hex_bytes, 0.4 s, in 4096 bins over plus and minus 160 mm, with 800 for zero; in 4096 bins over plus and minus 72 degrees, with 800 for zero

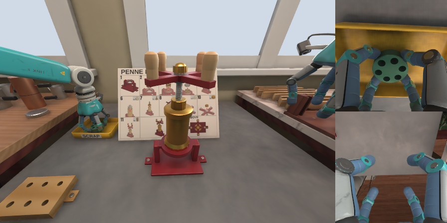R 316 97 209, 1 100 -1, 72 -1 -70, 67, tips 0 -40 123, 40 0 123, 0 40 123, -41 0 123. L -306 288 399, 0 100 0, 68 0 73, 44, tips 0 28 122, 30 0 122, 0 -29 122, -27 0 122. Base. Head 0 28. Camera 308, 0 47 88, 100 0 0

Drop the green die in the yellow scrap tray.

8008008008008008007708008008008008008008008008008008008008007FE83C800800800C54800800800800800800800800800800800800800800800800800
